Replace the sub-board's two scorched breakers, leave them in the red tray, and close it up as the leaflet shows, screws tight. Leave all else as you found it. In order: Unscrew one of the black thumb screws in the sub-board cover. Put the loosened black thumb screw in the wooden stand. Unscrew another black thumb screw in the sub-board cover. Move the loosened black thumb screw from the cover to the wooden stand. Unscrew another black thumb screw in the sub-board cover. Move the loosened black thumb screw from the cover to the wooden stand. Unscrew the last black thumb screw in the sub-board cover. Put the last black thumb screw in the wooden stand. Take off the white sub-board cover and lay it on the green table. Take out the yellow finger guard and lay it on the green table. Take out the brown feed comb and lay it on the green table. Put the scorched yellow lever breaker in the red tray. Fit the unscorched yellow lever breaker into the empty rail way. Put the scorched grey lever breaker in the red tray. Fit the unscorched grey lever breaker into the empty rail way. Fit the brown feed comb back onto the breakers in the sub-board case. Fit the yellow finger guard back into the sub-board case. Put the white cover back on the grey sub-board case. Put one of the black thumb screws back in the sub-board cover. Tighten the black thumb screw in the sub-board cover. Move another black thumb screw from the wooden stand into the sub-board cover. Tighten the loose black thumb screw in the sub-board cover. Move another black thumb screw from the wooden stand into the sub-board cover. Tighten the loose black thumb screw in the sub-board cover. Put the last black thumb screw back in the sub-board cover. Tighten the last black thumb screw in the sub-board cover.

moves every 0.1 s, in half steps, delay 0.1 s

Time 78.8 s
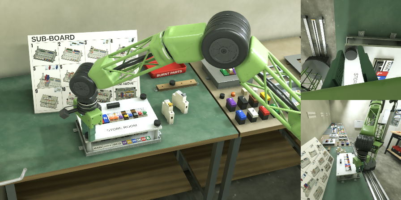C537 R461772546500600500446500584031e559653522

R500500500500580500500
R500500500500578500500
R500500500500578500500
R500500500500580500500
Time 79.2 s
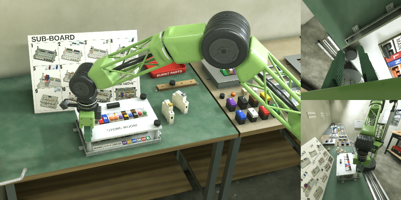C537 R461772546500600500511500599031e559653522

R500500500500580500500
R500500500500578500500
R500500500500578500500
R500500500500578502500
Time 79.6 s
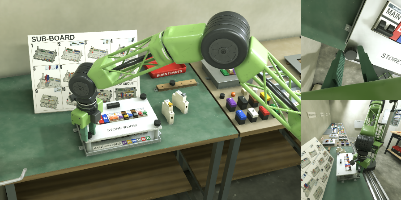C537 R461772546501600500566499575031e559654522

R500500500500578502500
R500500500500580500500
R500502500500580500500
R500500500500578500500
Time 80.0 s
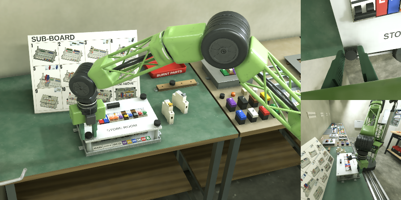C537 R460773546500600500595500530031e559653522

R500498500500578500500
R500500500500580500500
R500500500500580500500
R500500500500578500500
